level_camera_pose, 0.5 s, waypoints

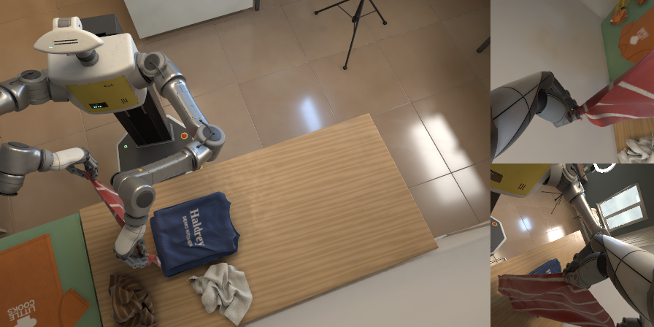R -503 1118 355, 22 92 -31, 76 4 65, 0, tips 17 41 135, 27 51 135, 7 53 137, -11 51 131. L -310 1117 90, 28 88 -39, 65 12 75, 0, tips 17 -40 135, 23 -54 135, 6 -48 133, -11 -51 131. Base. Camera 2459, 0 94 33, 100 0 0
R374779339522592469576504565000t500500500i500500500m500500500r500500500 L422779273528588461565512575000t500500500i500500500m500500500r500500500 B500500500

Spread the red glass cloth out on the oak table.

R373776342525591466577503564000t503525490i495488495m499491495 L422775273529587460566512574000t502478492i499514495m500502499r500499500
